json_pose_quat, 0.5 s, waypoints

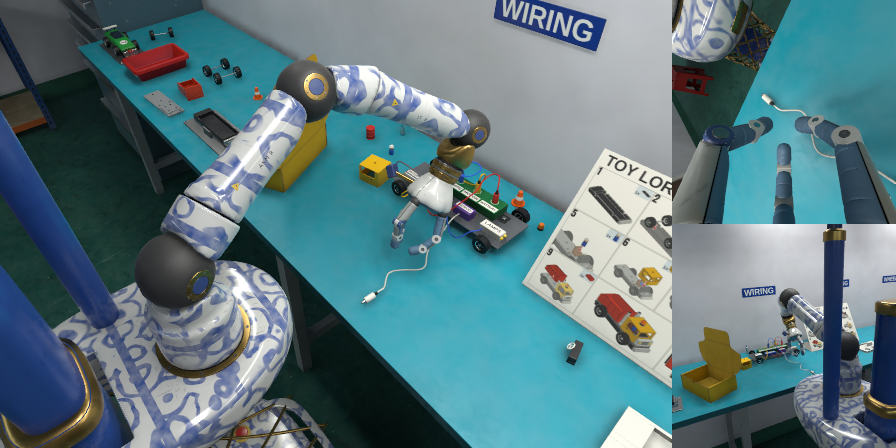R 475 -54 88, -61 1 -79, 79 1 -61, 31, tips 0 -23 147, 20 11 147, -20 12 146. Base. Camera -21 -530 790, 42 59 -69, 79 -61 -5
{"arm": {"position": [0.475, -0.054, 0.088], "rotation": [0.233, -0.668, -0.670, 0.224], "gripper": 0.031, "thumb": [0.000, -0.023, 0.147], "index": [0.020, 0.011, 0.147], "middle": [-0.020, 0.012, 0.146]}, "base": [0.000, 0.000, 0.000]}

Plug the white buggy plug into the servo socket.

{"arm": {"position": [0.402, -0.068, 0.035], "rotation": [0.320, -0.632, -0.633, 0.311], "gripper": 0.030, "thumb": [0.000, -0.024, 0.148], "index": [0.020, 0.012, 0.147], "middle": [-0.021, 0.012, 0.147]}}
